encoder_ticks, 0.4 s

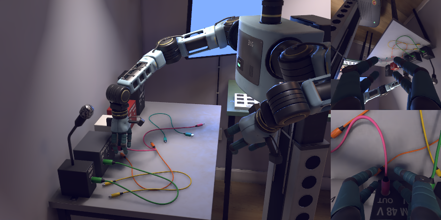R joints 74 23 -98 67 81 -71 -27, 542 -128 58, 0 0 -100, 30 96 0, 33, tips 18 -24 131, 19 25 131, -19 24 131, -19 -24 131. L joints 66 132 -76 137 -39 69 1, 248 313 294, 11 -66 -74, 99 17 0, 31, tips 19 24 131, 19 -23 131, -19 -23 131, -19 24 131. Torso joints 750. Base. Camera 549 1014 717, -14 -90 -41, -99 16 -2
2886,2310,936,2808,2974,1240,1745,33,18,-24,131,19,25,131,-19,24,131,-19,-24,131,2803,3549,1181,3602,1609,2837,2064,31,19,24,131,19,-23,131,-19,-23,131,-19,24,131,750,0,0,2048

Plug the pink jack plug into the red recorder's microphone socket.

2938,2418,923,3036,2964,1205,1898,31,18,-24,131,19,23,131,-19,23,131,-19,-23,131,2802,3549,1180,3603,1608,2835,2064,31,19,23,131,19,-24,131,-19,-24,131,-19,24,131,751,0,0,2048
